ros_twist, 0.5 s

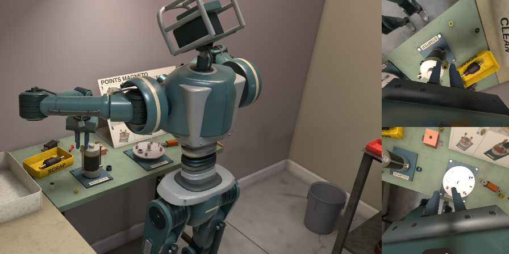R 358 -46 1008, 25 15 -96, 51 -86 0, 30. L 389 238 973, 0 0 -100, 68 73 0, 20. Base. Camera -1000 973 1891, 65 -61 -46, -64 -76 11

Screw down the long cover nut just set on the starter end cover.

right_twist: {linear: {x: 0.000, y: 0.000, z: 0.000}, angular: {x: 0.00, y: 0.00, z: 0.00}}
right_gripper: {position: 0.030}
left_twist: {linear: {x: 0.000, y: 0.000, z: -0.001}, angular: {x: 0.00, y: 0.00, z: 1.63}}
left_gripper: {position: 0.020}
cmd_vel: {linear: {x: 0.000, y: 0.000}, angular: {z: 0.000}}
